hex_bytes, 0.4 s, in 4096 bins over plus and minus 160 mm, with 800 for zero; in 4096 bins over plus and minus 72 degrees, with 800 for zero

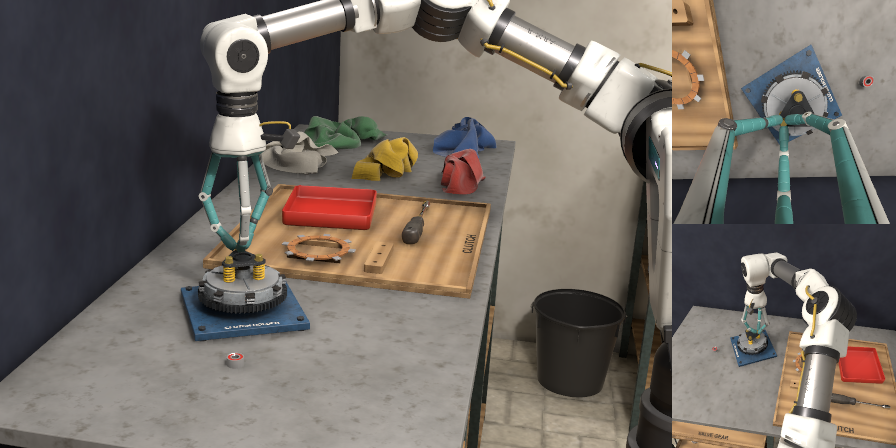R -135 504 1313, 1 100 0, -69 0 -72, 6, tips 0 -9 199, 8 4 198, -9 5 199. Base. Camera 609, 1 34 94, 100 -2 0

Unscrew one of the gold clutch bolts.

8008008008027F726AFFF80081E7F17E47F97F78147E47F1800800800
